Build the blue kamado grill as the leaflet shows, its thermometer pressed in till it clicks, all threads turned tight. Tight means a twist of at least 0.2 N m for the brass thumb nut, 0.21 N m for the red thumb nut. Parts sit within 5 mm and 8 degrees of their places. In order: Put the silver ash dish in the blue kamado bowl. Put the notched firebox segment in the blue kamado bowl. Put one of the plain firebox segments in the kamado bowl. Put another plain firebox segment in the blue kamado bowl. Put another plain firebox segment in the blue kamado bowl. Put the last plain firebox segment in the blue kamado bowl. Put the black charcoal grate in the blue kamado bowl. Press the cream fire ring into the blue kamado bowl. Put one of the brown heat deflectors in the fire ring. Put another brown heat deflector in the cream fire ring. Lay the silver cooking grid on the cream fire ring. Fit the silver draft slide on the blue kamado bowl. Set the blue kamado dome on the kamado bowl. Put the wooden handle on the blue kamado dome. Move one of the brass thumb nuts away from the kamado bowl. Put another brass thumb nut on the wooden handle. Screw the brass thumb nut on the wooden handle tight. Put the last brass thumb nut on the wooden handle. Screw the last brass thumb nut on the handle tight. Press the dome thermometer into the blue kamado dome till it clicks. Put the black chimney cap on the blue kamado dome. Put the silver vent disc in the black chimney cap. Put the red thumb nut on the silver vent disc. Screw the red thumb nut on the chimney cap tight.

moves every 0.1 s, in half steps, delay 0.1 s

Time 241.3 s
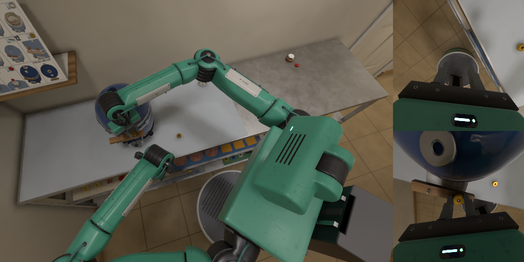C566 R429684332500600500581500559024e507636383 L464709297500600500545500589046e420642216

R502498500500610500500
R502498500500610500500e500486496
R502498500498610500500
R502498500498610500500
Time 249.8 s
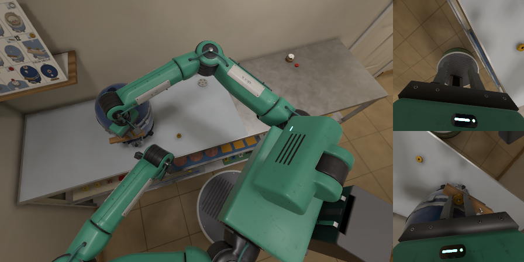C566 R429684332500600500449500414023e509627382 L464709297500600500545500589046e420642216

R504498500500522500500
R502498500500530500500
R502498500500528500500
R502498500500520500500
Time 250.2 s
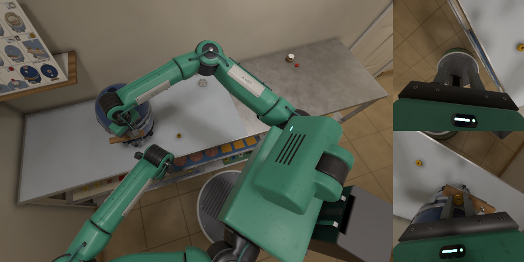C566 R429684332500600500439500421023e509626381 L464709297500600500545500589046e420642216

hold
hold
R502498500500504500517
hold
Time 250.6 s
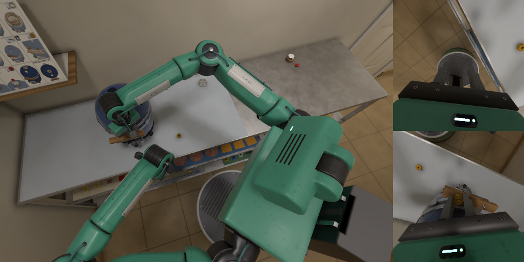C566 R429684332500600500434500425023e509626381 L464709297500600500545500589046e420642216

hold
R504498500
R504496500
R504480500500498500500
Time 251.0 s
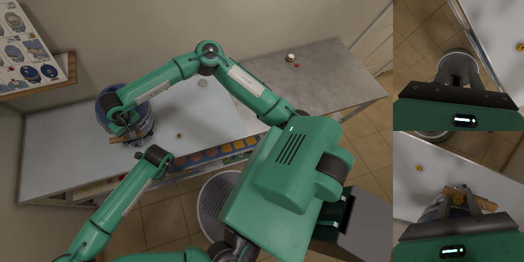C566 R429684332500600500432500426040e508626381 L464709297500600500545500589046e420642216

R508464504
R534452516500494502500
R562450527500490502500
R576464533500488500500
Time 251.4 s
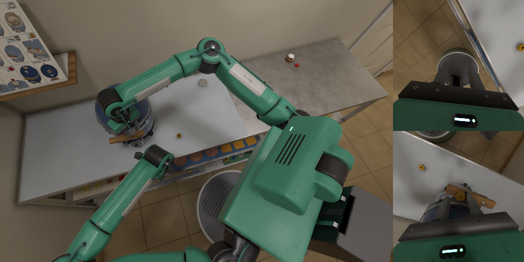C566 R430679333500600500433500425040e511623383 L464709297500600500545500589046e420642216

R578484535500490500500
R583496539500490500500
R591498543500490498500
R601498547500490498500e581500561
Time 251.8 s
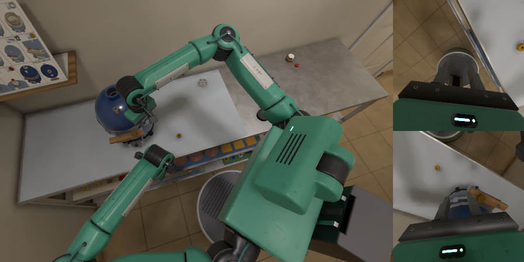C566 R448673341499600500440499420040e524620395 L464709297500600500545500589046e420642216

R605498547500488500500e587502559
R605500547500488500500e591508557
R605500547500488498500e591512551
R603500547500488498500e597514547
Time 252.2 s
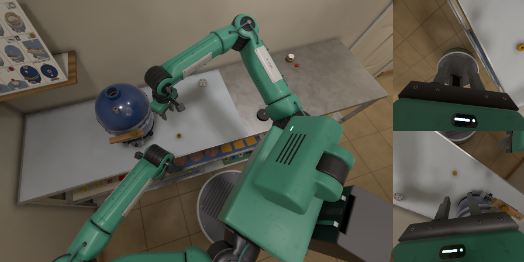C566 R469673351499600500447499415040e543620408 L464709297500600500545500589046e420642216

R603498547500488498500 L502500504500498500500
R605498547500490498500 L510498526500486500500
R605498547500490498500 L519496554500472500500
R605500549500488500500 L529498584500458500500
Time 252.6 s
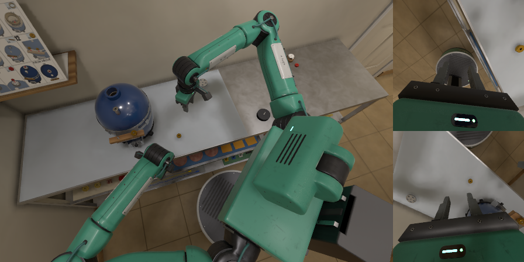C566 R491673361499600500455500411040e565624418 L464709299500600500541500591046e419642219

R605500549500488500500 L533498604500448500500
R603500547500488498500e618530510 L535500608500446500500e520496618
R603498547500488498500 L533502602502446500500e525494606
R603498545500490498500 L527508596502448502500
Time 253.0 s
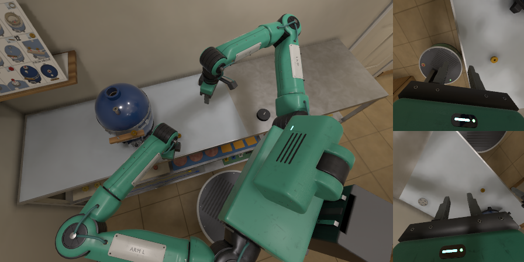C566 R511673370499600500461499408040e591630422 L470709317500600499512501599046e422642241

R603500545500490498500 L519518592502448502500
R599502547502488498500 L507540592502442500500
R595506551502488500500 L495560588502440500500
R593510555500490500500 L489556564502454500500
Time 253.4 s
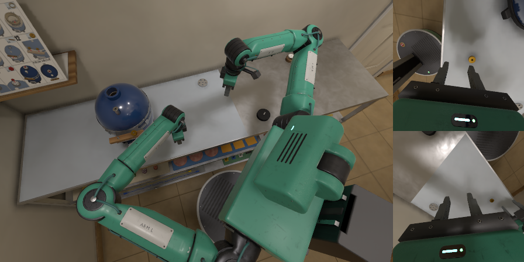C566 R533674380499600499469499405040e617641419 L475712338500600499472501596046e429644261

R591514557500490498500 L490538536502472500500
R587516559502488498500 L494518512502486500500
R583520563502488498500
R581524567500488498500e579550441
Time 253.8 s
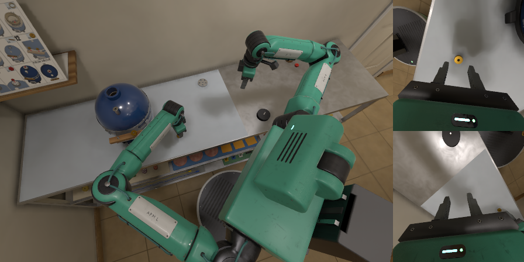C566 R554677395499600499479499402040e641654408 L474722351500600500445501583046e432650269

R579528569500490500500e569542439
R577530571502490500500e563524439
R577532573502488498500e561496439
R575530575502488500500e555476441
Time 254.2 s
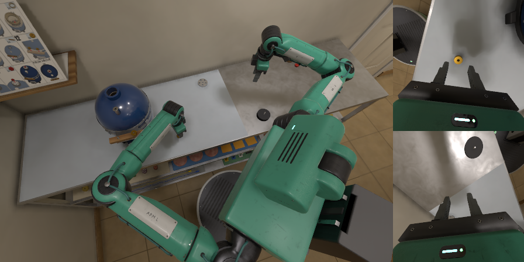C566 R572683409499600499487499401040e657663395 L474722351500600500445500583046e432650268

R575530575502490500500e551460443
R575530575502490500500e539462453
R575530575502488500500e528478464
R575530575502488500500e518496476
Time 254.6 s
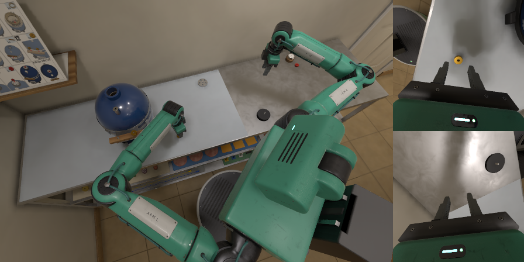C566 R588690426499600499495499400040e668656382 L473722351500600500445500583046e432650268

R575530575502488500500e510500484
R575532573502490500500e506500490
R573530573502490500500e500496500
R575532573502488500500e494498508
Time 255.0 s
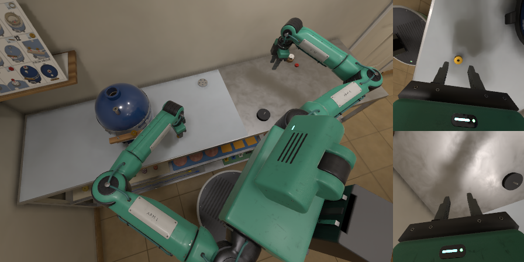C566 R604697442499600499504499400040e671656378 L473722351500600500445500583046e432650268

R575532575502488500500e492502512
R573530575502488500500e488498518
R573530573502490500500e484498524
R573530575502490500500e480500528
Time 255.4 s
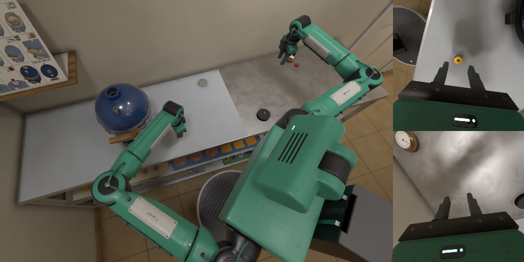C566 R621705458499600499513499401040e670655379 L473722351500600500445500583046e432650268

R573532575502488498500e474504534
R573532575502488498500e469504542
R573530575502488500500
R573530575502488500500
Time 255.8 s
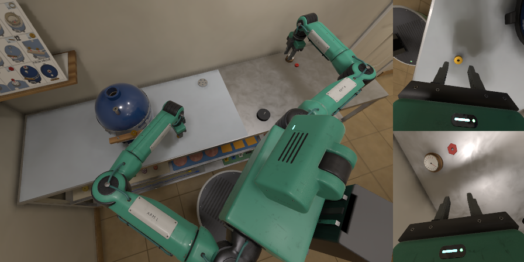C566 R637712474500600499521499402040e666656385 L473722351500600500445500583046e432650268

R569528573502490500500
R551522557502492500500
R530512536
R512502516502498498500
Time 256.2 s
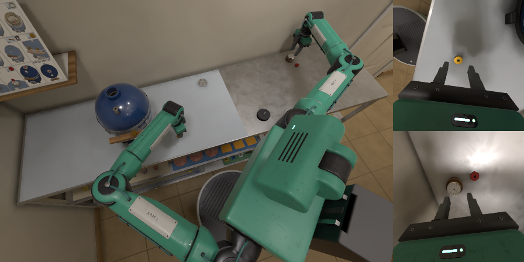C566 R651718487499600499527499404040e656655396 L473722351500600500445500583046e432650268

hold
hold
R498498498502500500500
hold
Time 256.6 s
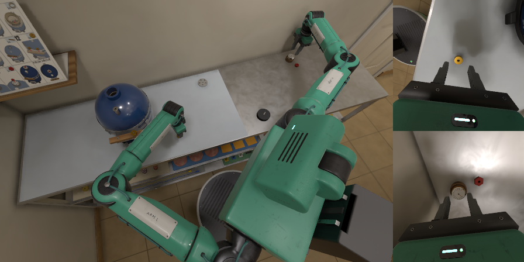C566 R654719491500600499529499404040e654655398 L473722351500600500445500583046e432650268

hold
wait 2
R500496496
R498496494 L500498496
hold
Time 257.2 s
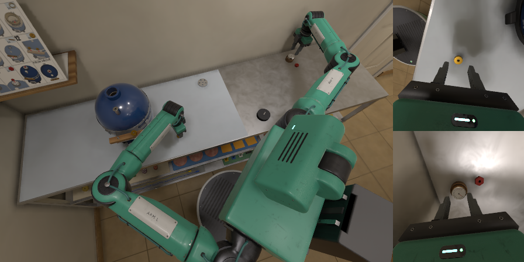C566 R654719491500600500529500404040e655655398 L473722351500600500445500583046e432650268

hold
hold
L500516498
L502534498
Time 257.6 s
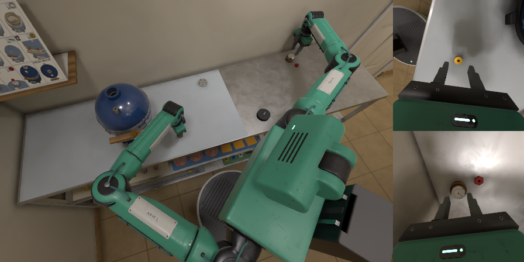C566 R654719490500600500529500404040e655655397 L473723351500600500445500583046e432650268

L502548496
L502546498
L502536498
L500520498
